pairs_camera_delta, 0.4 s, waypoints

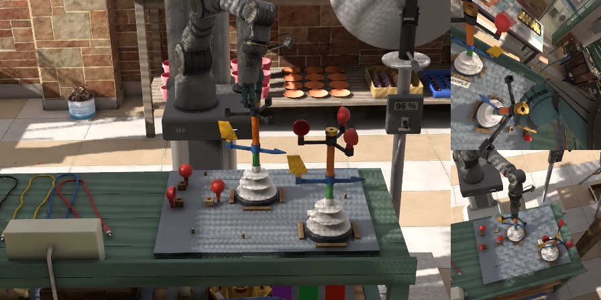R 76 -124 1896, 14 77 62, -44 61 -66, 22, tips 12 22 104, 18 56 105, 3 56 105. Base. Camera 1891, -3 -89 -45

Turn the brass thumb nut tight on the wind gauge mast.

position x=-2 y=+0 z=+0 rotation rx=+1.0 ry=+38.9 rz=+19.9 grip=-14 thumb thumb_x=+1 thumb_y=+10 thumb_z=-3 index index_x=-1 index_y=-6 index_z=-2 middle middle_x=+0 middle_y=-3 middle_z=-1 | base forward=+0 left=+0 turn_left=+0.0
